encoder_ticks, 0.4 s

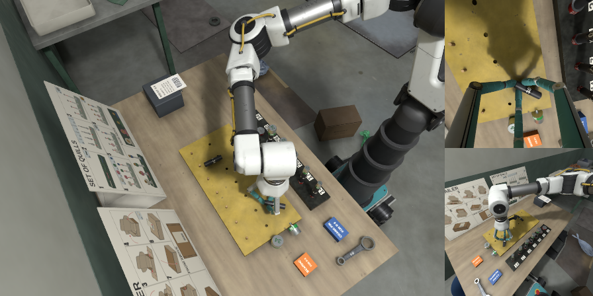R joints 67 33 -82 91 -110 86 105, 497 -74 39, 0 0 -100, -67 74 0, 12, tips 0 -11 198, 12 6 199, -12 6 199. Torso joints 434. Base. Camera 765 130 946, -25 -43 -87, -82 57 -4
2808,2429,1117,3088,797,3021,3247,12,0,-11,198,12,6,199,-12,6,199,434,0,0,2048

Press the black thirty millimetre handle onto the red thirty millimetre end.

2904,2499,1139,3198,890,3101,2979,0,0,-2,195,-5,-2,192,5,-2,193,434,0,0,2048
